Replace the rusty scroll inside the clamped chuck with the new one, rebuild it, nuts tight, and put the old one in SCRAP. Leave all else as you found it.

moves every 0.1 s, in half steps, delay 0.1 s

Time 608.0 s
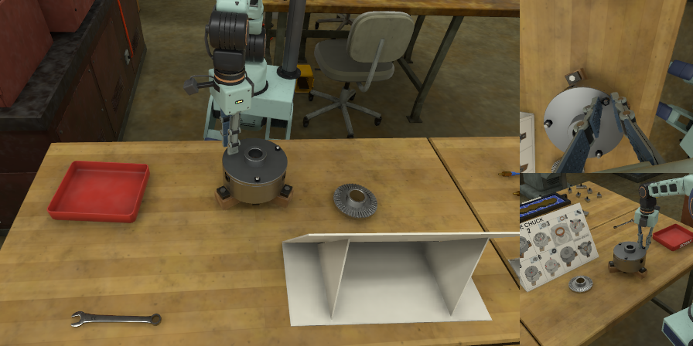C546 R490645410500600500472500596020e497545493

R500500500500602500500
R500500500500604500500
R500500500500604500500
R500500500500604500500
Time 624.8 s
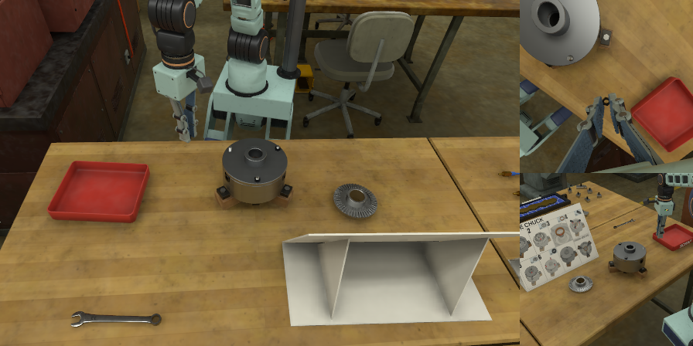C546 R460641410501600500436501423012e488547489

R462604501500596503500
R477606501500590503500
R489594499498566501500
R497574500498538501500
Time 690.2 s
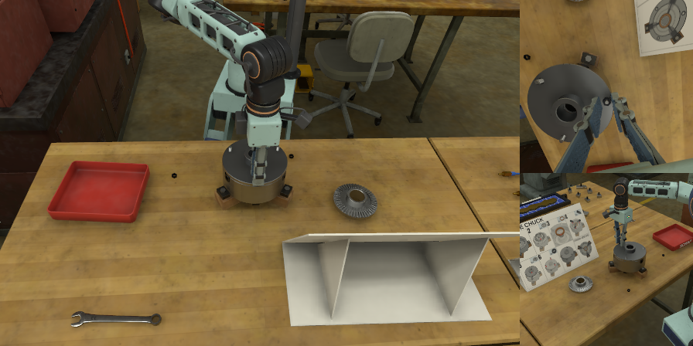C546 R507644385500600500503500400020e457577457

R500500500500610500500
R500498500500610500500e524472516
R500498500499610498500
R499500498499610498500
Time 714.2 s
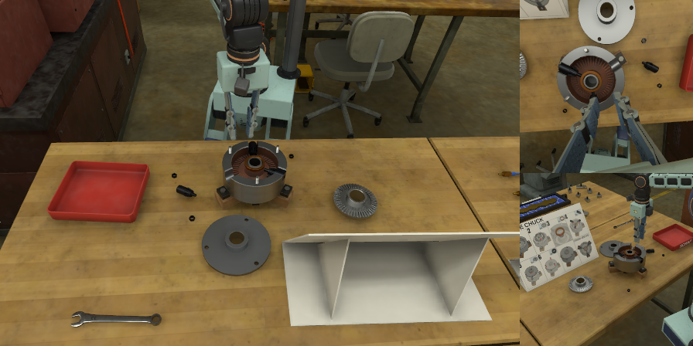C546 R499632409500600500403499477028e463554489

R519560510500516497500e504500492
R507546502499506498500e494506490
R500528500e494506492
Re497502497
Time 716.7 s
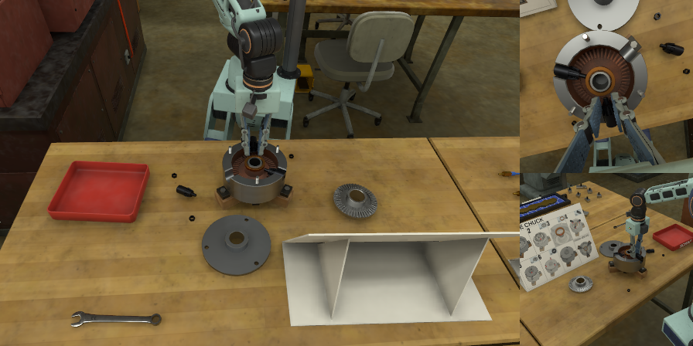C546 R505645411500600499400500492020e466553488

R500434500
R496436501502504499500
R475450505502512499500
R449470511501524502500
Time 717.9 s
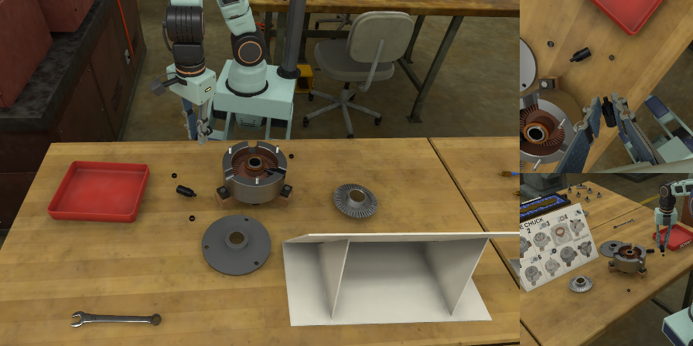C546 R468649419500600501424500564020e466549502

R487598503498538501500
R496578501498524501500
R500552500
R503530500
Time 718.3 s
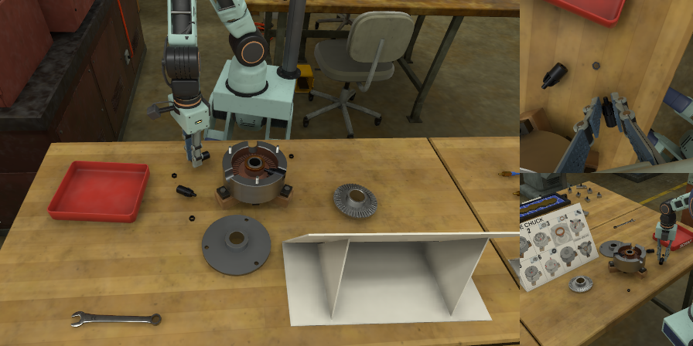C546 R465669420500600501443500582020e461553495

R500512500
R500504500
hold
hold
R500502500500500500513
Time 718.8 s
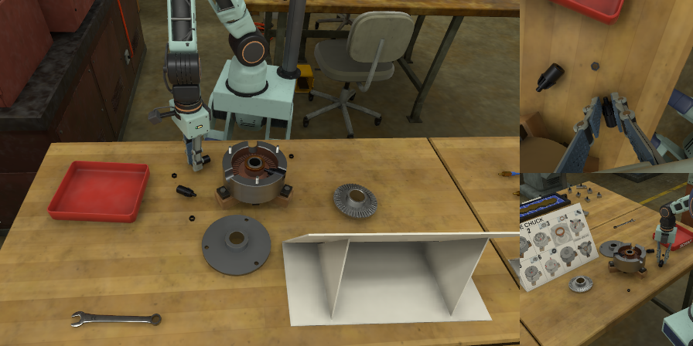C546 R465671420500600500443500582020e460554494

R500500500
hold
hold
hold
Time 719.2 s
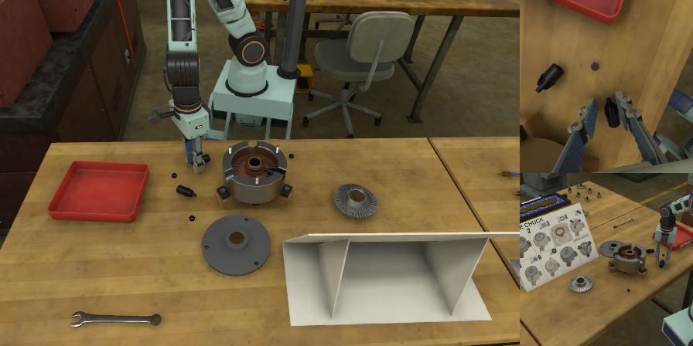C546 R465671420500600500443500582034e460554494

hold
hold
R502478499
R502452499500502500500e516488523
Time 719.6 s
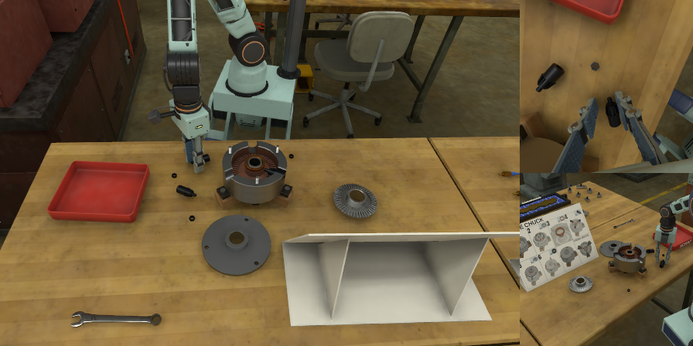C546 R465671420500600500443500582034e460554494

R500422500500506500500e530480532
R503402500500512500494e548474535
R513392494500528500500e560472528
R527390488502542499500e564476517
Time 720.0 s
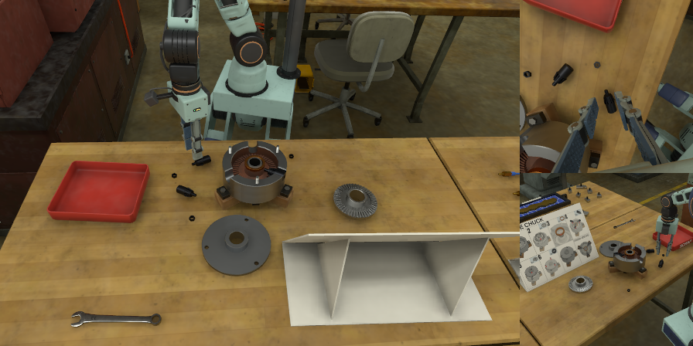C546 R465656420500600499446500584033e467549500

R546410480502546499500e551486502
R568436472502546499500e531494487
R588464462502548499500e510502471
R602484456500550500500e497510456
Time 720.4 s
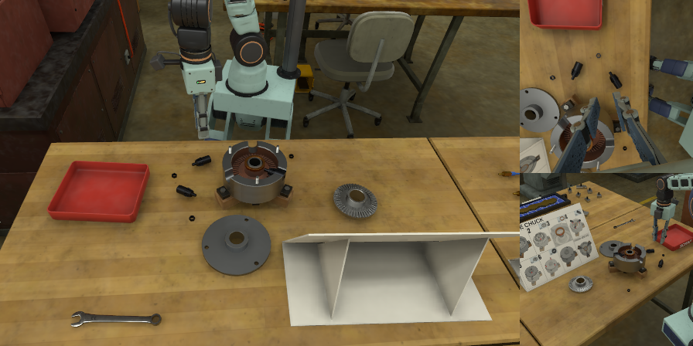C546 R475637416500600500476500597028e479546501

R605498454500550500500
R605500454500550500500
R603502455500550500500
R600508458499548498500
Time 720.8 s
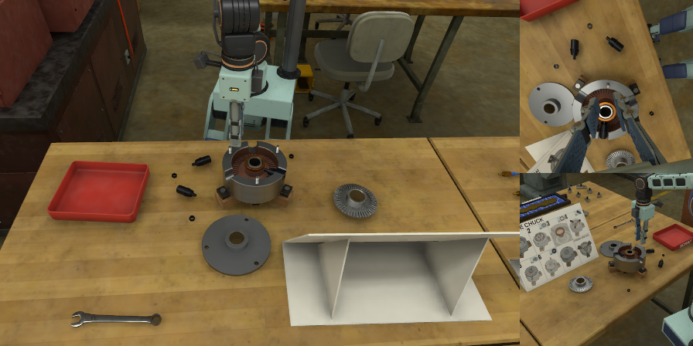C546 R497635406499600500514500599028e478549490

R575524468499536498500
R547540479499524498500
R522546489499512498500e494512477
R507544496e490508488
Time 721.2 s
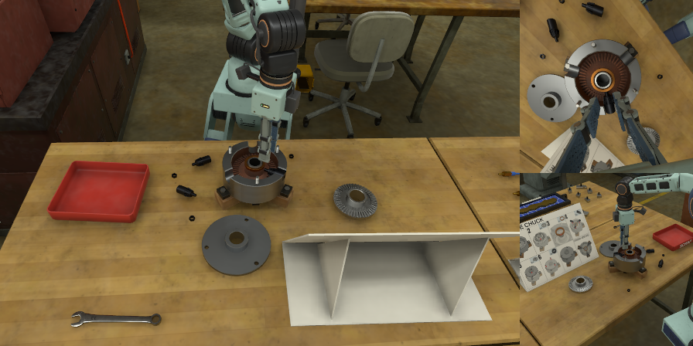C546 R514641398499600501541499591028e480553476

R498526501499502498500e493502498
hold
hold
hold
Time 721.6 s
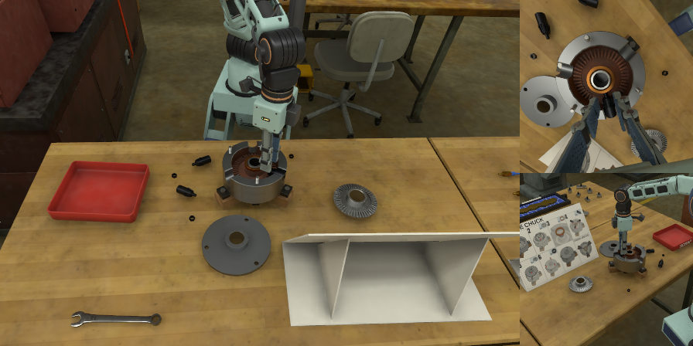C546 R514646398500600501543499590028e479554476

R500514500
R500528500
R500534500
R500530500
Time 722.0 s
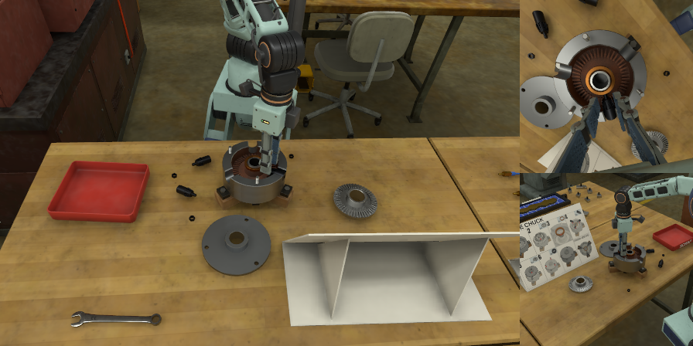C546 R514649398500600500543500590028e479554475

R498518501
hold
hold
R500500500500500500472
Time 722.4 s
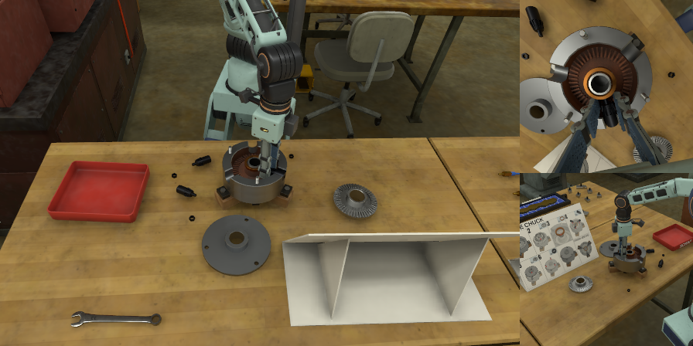C546 R514653399500600500543500590028e479555474

hold
hold
hold
hold
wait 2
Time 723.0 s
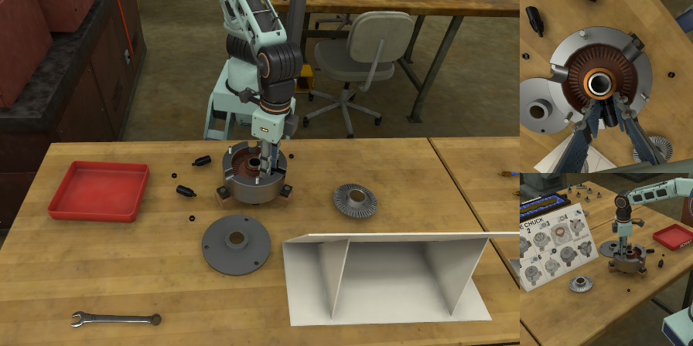C546 R514653399500600500543500590022e479555474

hold
hold
hold
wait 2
R500478500
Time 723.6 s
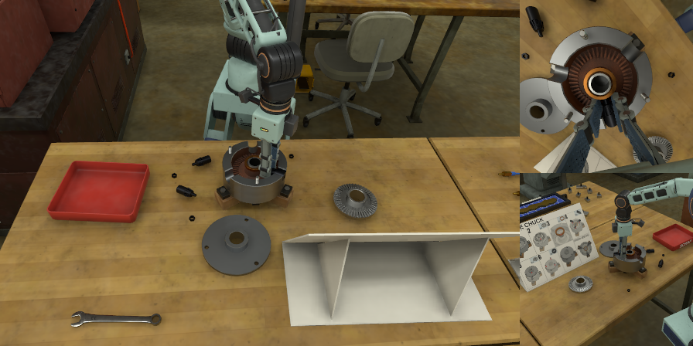C546 R514653399500600500543500590020e479555474

R500456500
R500442500e504490517
R500440500e503492516
R500444500500500500500e504492515
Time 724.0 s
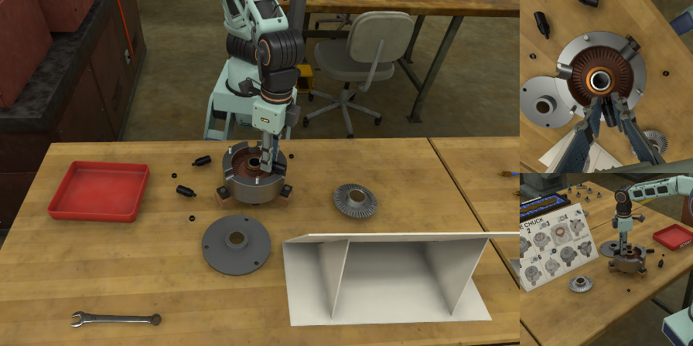C546 R514645399500600500543500591020e480553477

R507452502500498500500e507494512
R526470512500490500500e511494509
R549484524500480500500e513492510
R576494541500468500500e519492510
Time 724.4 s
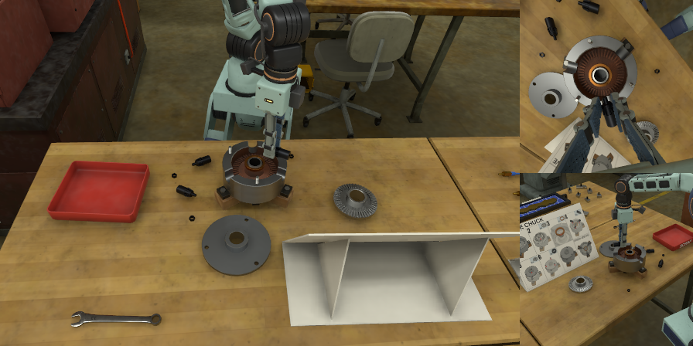C546 R516635400500600500540500592020e481552479

R594498549500458500500
R605502553500452500500
R606506555500452500500
R603520554502452499500e517506480
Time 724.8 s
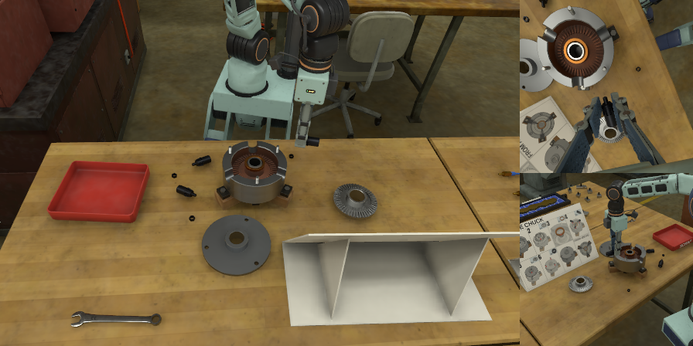C546 R535634409500600500512500599020e486550481

R598536551502452499500e513512466
R587560544502452499500e515520456
R575580536500452497500e516524450
R553598526500452497500e511530444
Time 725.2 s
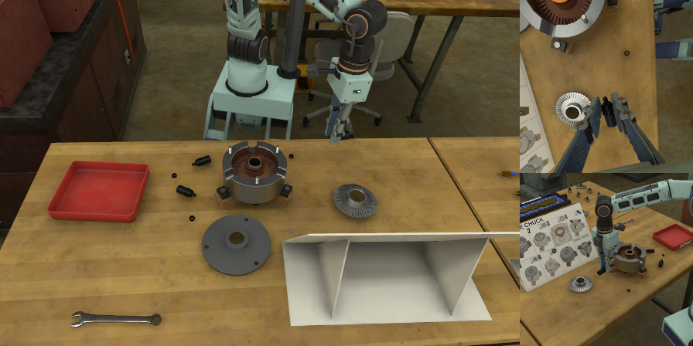C546 R556642420499600500475500597020e491553474

R531604515500454497500e508536441
R516596507500468497500e504534449
R505578503499482498500e503526463
R500552500
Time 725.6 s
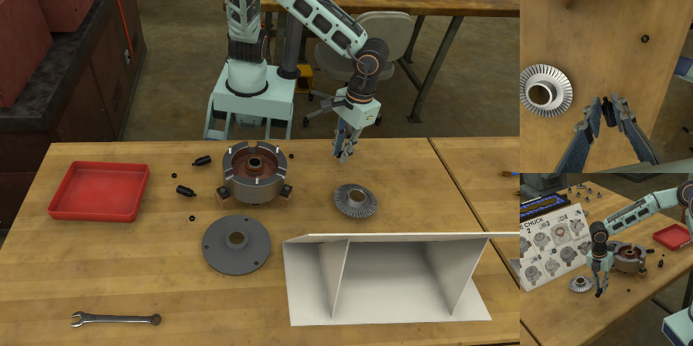C546 R565664424500600500446499584020e493560462

R500528500
R497512500
hold
hold
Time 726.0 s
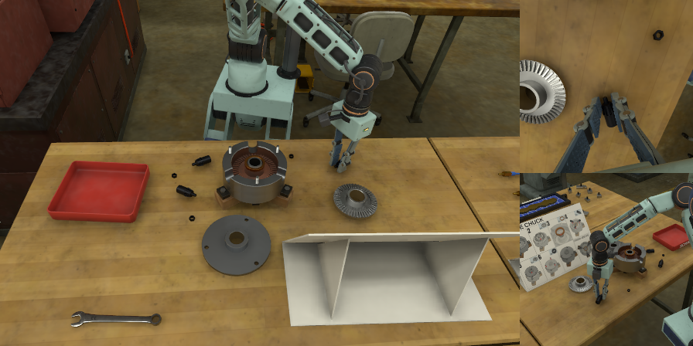C546 R565671425500600500443500582020e494562459

R500502500501500502513
R500500500
hold
hold
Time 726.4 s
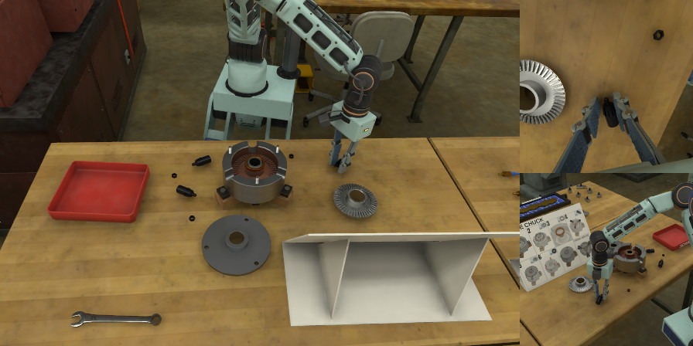C546 R565672425500600500443500582031e494563458

hold
hold
hold
hold
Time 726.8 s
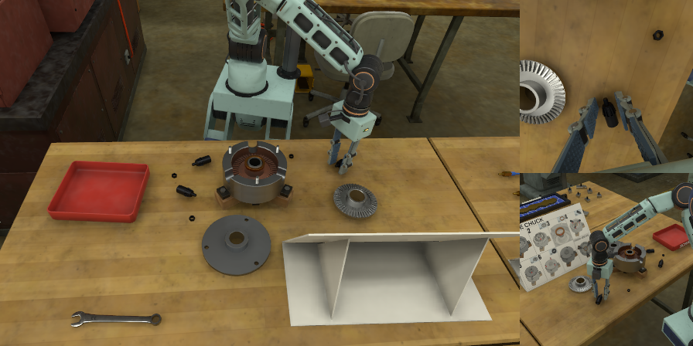C546 R565671425500600500443500582034e494562458

R500476500
R499448498500496500530
R493418498499484498500e480478530
R486400496500472500500e472480532
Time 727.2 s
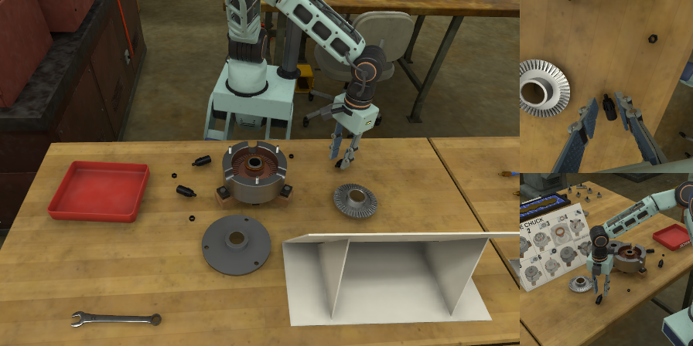C546 R565661424500600500439501579043e492559463

R470392489500464500500e466482534
R453396482501460502500e459486532
R430408473501456502500e451492526
R413428468501456502500e444500521
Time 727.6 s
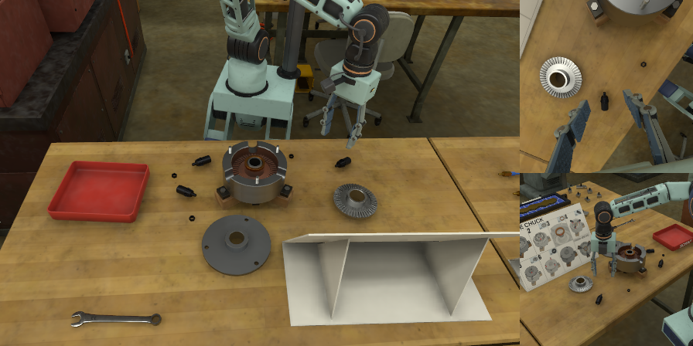C546 R555639421501600499419501558064e483556470

R401450463501458502500e438508513
R393466459501458502500e434516506
R387482456501456502500e430522501
R386494457501456502500e432528497
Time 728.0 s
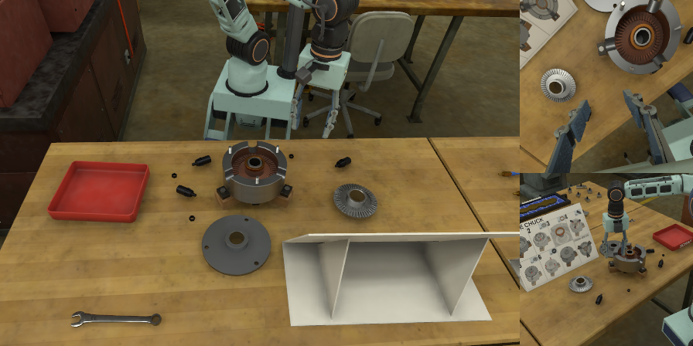C546 R536630413501600499406501534064e472557473

R386508457501458502500e434534496
R392522458501460502500e437538493
R414542466500466503500e447538490
R438558476500474503500
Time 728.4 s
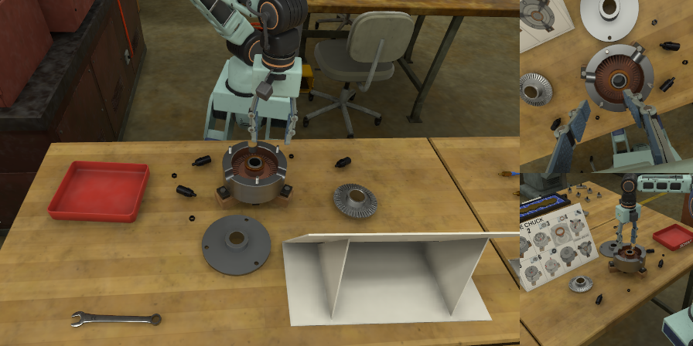C546 R510635404501600500400501500064e454567472

R467560489500484503500
R489548496
R500526500
R501508502500500500500
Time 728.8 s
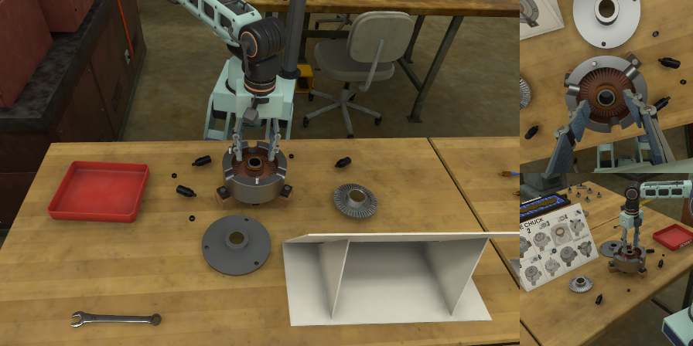C546 R506644402500600500400500493064e451570471

hold
hold
R502510499
R502520499
